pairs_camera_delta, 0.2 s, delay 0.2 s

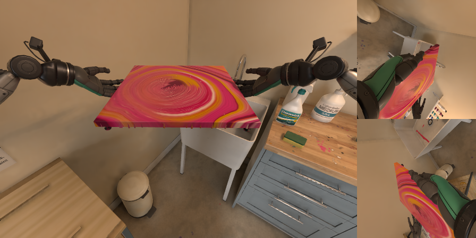R 189 -159 488, -85 -42 32, 11 44 89, 15, tips 69 88 87, 30 115 118, 6 122 125, -19 114 119, -42 97 103. L -193 -159 488, 86 -41 31, 11 -44 -89, 16, tips 69 -87 87, 30 -114 118, 5 -122 125, -19 -115 119, -43 -98 103. Base. Head 0 38. Camera 665, 0 -79 -62

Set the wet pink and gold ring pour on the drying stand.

R: position x=-2 y=+0 z=-3 grip=-1 thumb thumb_x=+0 thumb_y=+0 thumb_z=+0 index index_x=-1 index_y=+0 index_z=+0 middle middle_x=+0 middle_y=-1 middle_z=+1 little little_x=+0 little_y=-1 little_z=+0 | L: position x=-1 y=+0 z=-3 rotation rx=+0.1 ry=+0.1 rz=-0.1 grip=-1 thumb thumb_x=+0 thumb_y=+0 thumb_z=+0 index index_x=-1 index_y=+1 index_z=+0 middle middle_x=+1 middle_y=+3 middle_z=+1 little little_x=+0 little_y=+1 little_z=+0 | base forward=-12 left=+7 turn_left=+1.3
